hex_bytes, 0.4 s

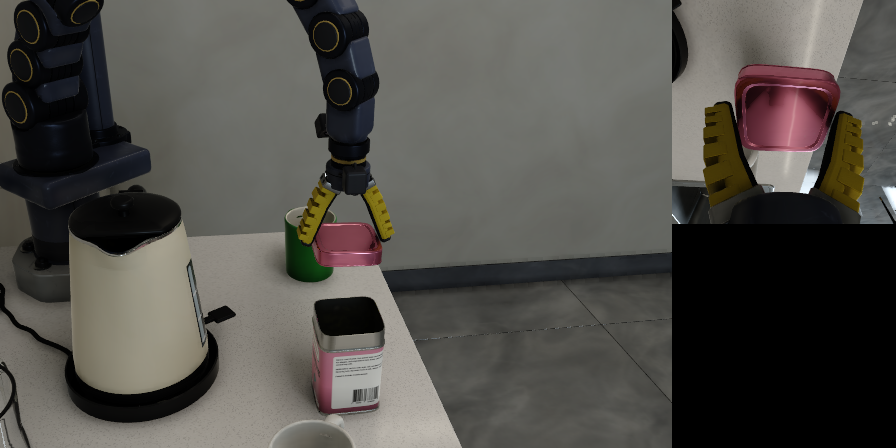R 24 357 679, 0 100 0, 98 0 18, 66. Camera 540, 2 46 89, 100 -3 0

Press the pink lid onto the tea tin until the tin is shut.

5EE7BE7F5800800800485
